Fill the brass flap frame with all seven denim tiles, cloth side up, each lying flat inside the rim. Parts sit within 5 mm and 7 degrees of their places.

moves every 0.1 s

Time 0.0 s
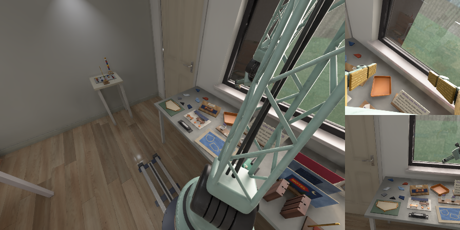C543 R641595427555560559583471452176e562446321

hold
B503500500
B510500500
B520500500
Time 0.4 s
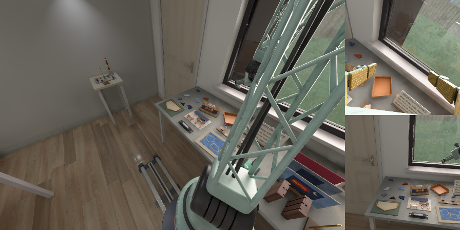C543 R640595427554560559583471453176e562446320

B530500500
B539500500
B547500500
B555499500
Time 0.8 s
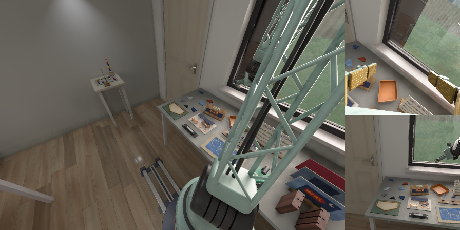C543 R640595427554560559583471453176e564446318

B561499500
B564500500
B567500500
B568500500
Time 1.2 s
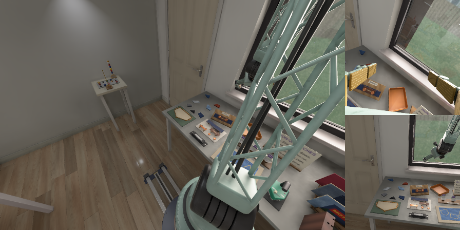C543 R640595427555560559583471452176e564446318

B567500500
B564499500
B561499500
B556500500
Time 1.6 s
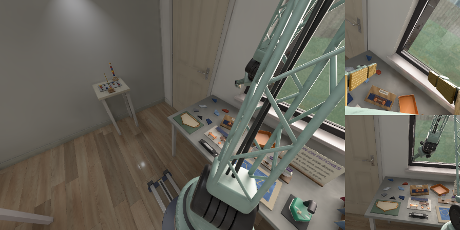C543 R641595427555560559583471452176e564446318

B549500500
B541500500
B533500500
B523500500
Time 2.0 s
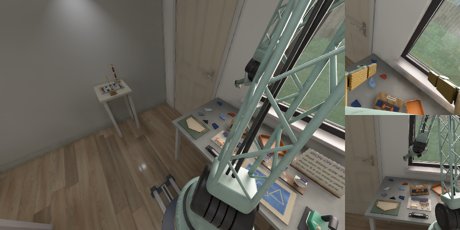C543 R641595427555560558583470452176e563446320

B513500500
hold
hold
hold
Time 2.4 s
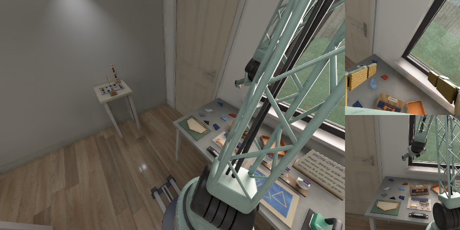C543 R641595427555560559583471452176e562446321

hold
hold
hold
R499500500500500500474
R499502501
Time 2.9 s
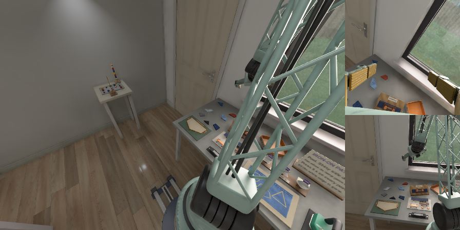C543 R640595427555560559583471452175e562446321

R495506505499498501500
R490512510497497502500
R482521516495494504500
R474531521493492506500
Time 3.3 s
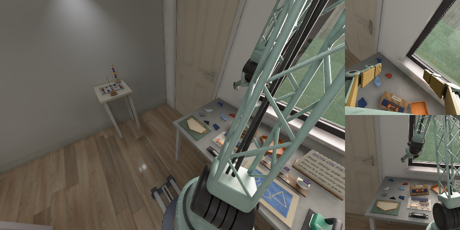C543 R635602432549564559587472459150e563448324

R467539524491490507500
R461543525490488508500
R459546522489487509500
R459547518488488509500
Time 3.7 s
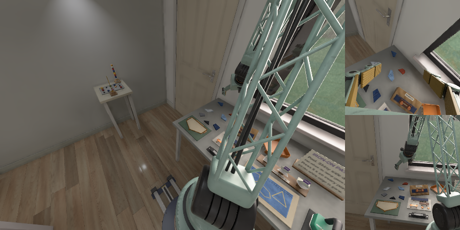C543 R620620441533577554594476476150e565453337

R459546514487488508500
R459546511487488508500
R462546506487489507500
R464545503486490506500
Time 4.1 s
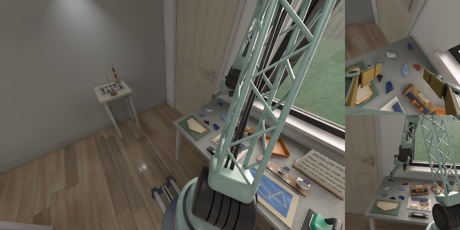C543 R604640444518589543598482495150e567461352

R466539502487491504500
R471534500489492503500
R477524500492494502500
R486516499494496501500
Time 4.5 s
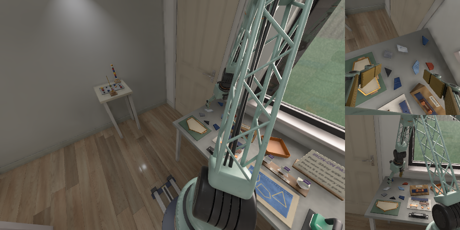C543 R595652444511594531599486507150e567469363

R493507499497498501500
R496503500
hold
hold
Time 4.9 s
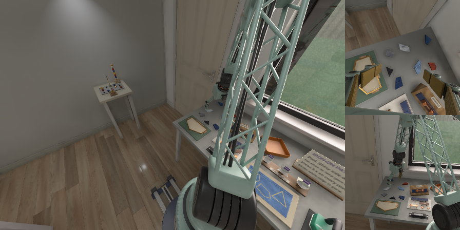C543 R594654444510595530599487509150e566470365

hold
hold
hold
R500500500499500500460
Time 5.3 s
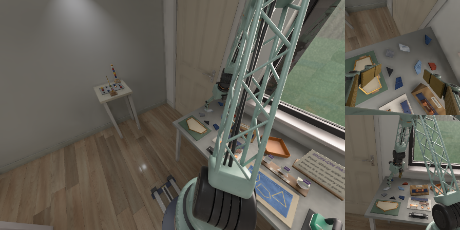C543 R594654444510595530599487509150e566470365

R502500503499500500460
R506500510500499500460
R513500518502499499460
R521500531504499498460
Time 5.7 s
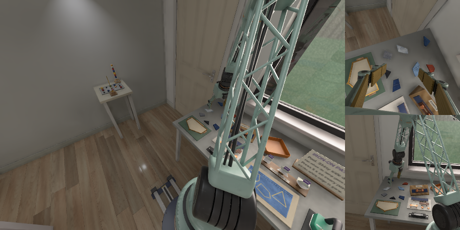C543 R597654449511595530599486509111e567471367

R528500542505499497460
R534500550505498496472
R537500554506498496500
R537500555507498495500
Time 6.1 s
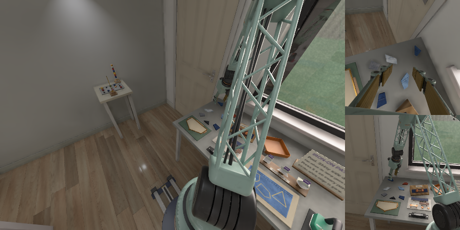C543 R611654470514592536598481511076e573479374

R538503556507498495500
R537509555506498496500
R538517553504499496500
R534526547503499497500
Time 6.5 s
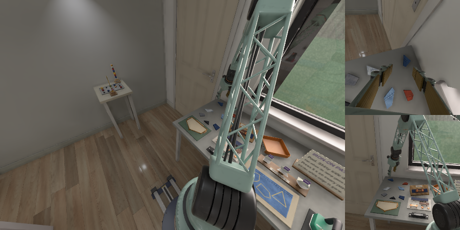C543 R626659492516591539596477513076e581492384

R527532539503499497500
R520535526
R511535516
R504528507
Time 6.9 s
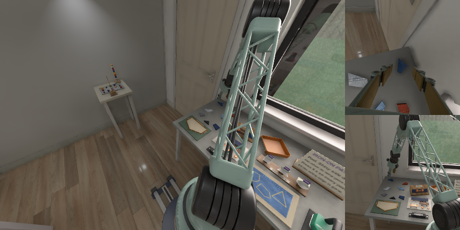C543 R633672502517590540596476513076e587507395

R501522501
R500512499
R499506499
hold
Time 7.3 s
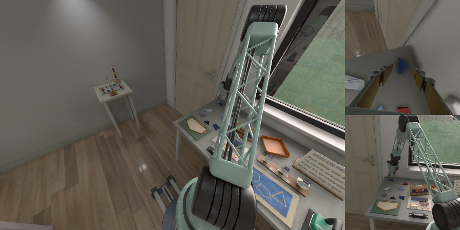C543 R633677502518589542596475513076e588511397

hold
hold
R501500501499499500492
R501501502497499501500
